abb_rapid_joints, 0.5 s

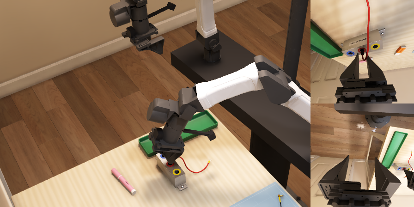R joints -7 5 89 87 87 -3, 302 -324 222, -1 5 -100, 7 100 5, 75. L joints 33 45 68 43 95 10, 497 20 72, 40 -16 -90, 38 93 1, 21. Camera 1085 915 1346, -38 -62 -69, -81 58 -7
T_ROB_R: MoveAbsJ [-7.0,4.9,89.2,87.0,87.3,-3.2], vmax, fine, tool0;
T_ROB_R: g_MoveTo 75.0;
T_ROB_L: MoveAbsJ [33.5,44.5,67.7,42.8,95.3,10.2], vmax, fine, tool0;
T_ROB_L: g_MoveTo 21.0;

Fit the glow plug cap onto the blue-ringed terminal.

T_ROB_L: MoveAbsJ [33.5,44.6,68.7,41.2,95.3,10.2], vmax, fine, tool0;
